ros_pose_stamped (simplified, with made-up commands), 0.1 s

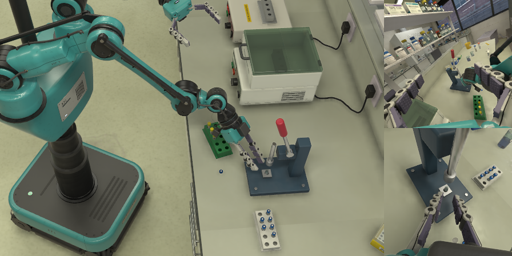R 814 -1 67, 67 -17 -72, -24 -97 0, 26. L 542 162 396, 89 -46 -7, -46 -86 -22, 116. Camera 982 -988 1540, -23 56 -80, 91 41 2
right_pose: {position: {x: 0.8139, y: -0.0007, z: 0.0669}, orientation: {x: 0.920, y: -0.114, z: 0.371, w: 0.047}}
right_gripper: {position: 0.0256}
left_pose: {position: {x: 0.5424, y: 0.1616, z: 0.3961}, orientation: {x: 0.687, y: -0.252, z: 0.676, w: 0.085}}
left_gripper: {position: 0.1160}

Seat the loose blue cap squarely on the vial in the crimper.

right_pose: {position: {x: 0.7584, y: -0.0223, z: 0.0713}, orientation: {x: 0.908, y: -0.111, z: 0.400, w: 0.052}}
left_pose: {position: {x: 0.5420, y: 0.1614, z: 0.3962}, orientation: {x: 0.687, y: -0.253, z: 0.676, w: 0.085}}
